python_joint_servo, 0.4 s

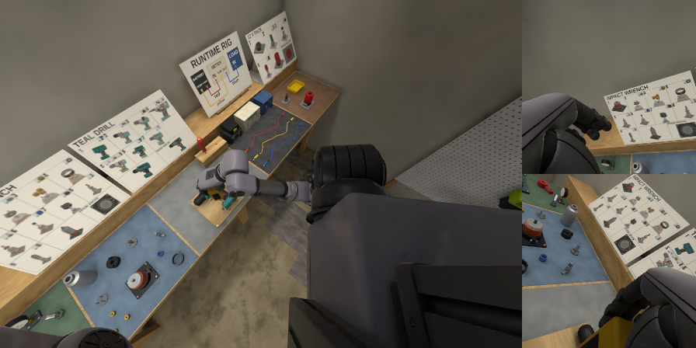R joints -13 17 138 15 -84 5, 384 -294 1082, 4 -1 -100, 99 14 4, 35, tips 4 22 123, 22 69 125, 5 75 126, -14 79 121, -32 66 109. L joints 83 -23 67 162 115 -170, 621 -50 1498, 0 0 -100, -100 0 0, 96, tips 15 12 123, 26 -105 124, 5 -106 125, -16 -106 122, -40 -102 103. Torso joints 789. Base. Head -83 62. Camera 168 -63 1723, 6 -46 -89, -99 -12 0
right.servo_j([-0.230, 0.290, 2.417, 0.254, -1.471, 0.088])
right.gripper.move(0.035)
right.move_thumb(0.004, 0.022, 0.123)
right.move_index(0.022, 0.069, 0.125)
right.move_middle(0.005, 0.075, 0.126)
right.move_ring(-0.014, 0.079, 0.121)
right.move_little(-0.032, 0.066, 0.109)
left.servo_j([1.457, -0.409, 1.163, 2.836, 1.999, -2.967])
left.gripper.move(0.096)
left.move_thumb(0.015, 0.012, 0.123)
left.move_index(0.026, -0.105, 0.124)
left.move_middle(0.005, -0.106, 0.125)
left.move_ring(-0.016, -0.106, 0.122)
left.move_little(-0.040, -0.102, 0.103)
torso.move(0.789)
base.move(0.000, 0.000, 0.000)
head.move(-1.449, 1.088)

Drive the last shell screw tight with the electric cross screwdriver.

right.servo_j([-0.285, 0.520, 2.426, 0.492, -1.343, 0.066])
right.gripper.move(0.020)
right.move_thumb(0.026, 0.067, 0.103)
right.move_index(0.020, 0.047, 0.117)
right.move_middle(0.005, 0.057, 0.120)
right.move_ring(-0.014, 0.073, 0.120)
left.servo_j([1.456, -0.409, 1.164, 2.836, 1.999, -2.968])
